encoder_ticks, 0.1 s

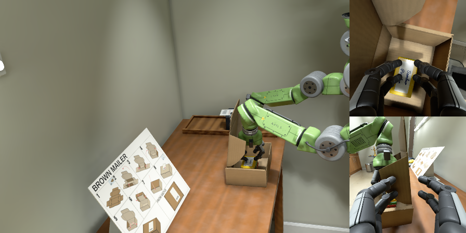R joints 22 1 68 5 128 -128 23, 538 -119 926, 14 99 -7, 99 -13 8, 47, tips 18 -32 147, 18 30 147, -18 31 146, -18 -31 147. L joints -17 -19 65 64 60 -119 76, 477 -12 843, 10 -38 -92, -97 -25 0, 24, tips 19 20 146, 18 -20 146, -18 -20 147, -18 19 147. Torso joints 673. Base. Camera 189 1411 1638, 36 -85 -38, -93 -34 -12
2295,2057,2823,2102,3501,596,2314,47,18,-32,147,18,30,147,-18,31,146,-18,-31,147,1854,1826,2786,2773,2726,698,2911,24,19,20,146,18,-20,146,-18,-20,147,-18,19,147,673,0,0,2048

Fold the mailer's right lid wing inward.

2271,2053,2824,2117,3483,630,2319,36,18,-28,147,18,25,147,-18,26,146,-18,-25,147,1857,1828,2780,2772,2726,704,2902,24,19,20,146,18,-20,146,-18,-25,148,-18,21,148,669,0,0,2048
